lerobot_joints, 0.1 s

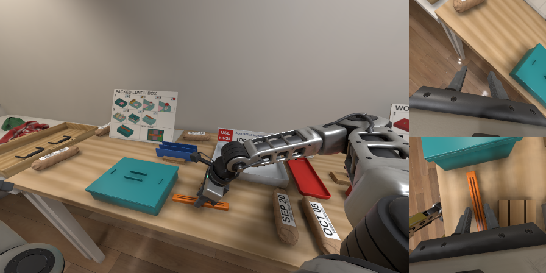R joints 88 73 -104 134 -110 54 20, 369 -192 887, 31 33 -89, 72 -69 0, 29. L joints 60 -18 35 92 -23 -110 134, 587 266 1010, 52 -15 -84, -27 -96 0, 49. Torso joints 385. Base. Camera 116 -49 1284, 73 -47 -49, -54 -84 0
{"right_j1.pos": 88.1, "right_j2.pos": 72.9, "right_j3.pos": -103.7, "right_j4.pos": 134.2, "right_j5.pos": -110.4, "right_j6.pos": 53.6, "right_j7.pos": 20.1, "right_grip.pos": 26, "left_j1.pos": 60.3, "left_j2.pos": -17.9, "left_j3.pos": 35.3, "left_j4.pos": 91.6, "left_j5.pos": -23.4, "left_j6.pos": -109.5, "left_j7.pos": 133.6, "left_grip.pos": 44, "t1.pos": 385.2, "forward.pos": 0.0, "left.pos": 0.0, "turn_left.pos": 0.0}

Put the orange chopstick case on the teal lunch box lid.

{"right_j1.pos": 88.1, "right_j2.pos": 72.9, "right_j3.pos": -103.7, "right_j4.pos": 134.2, "right_j5.pos": -110.4, "right_j6.pos": 53.6, "right_j7.pos": 20.1, "right_grip.pos": 0, "left_j1.pos": 60.3, "left_j2.pos": -17.9, "left_j3.pos": 35.3, "left_j4.pos": 91.6, "left_j5.pos": -23.4, "left_j6.pos": -109.5, "left_j7.pos": 133.6, "left_grip.pos": 44, "t1.pos": 385.2, "forward.pos": 0.1, "left.pos": 0.1, "turn_left.pos": 0.0}
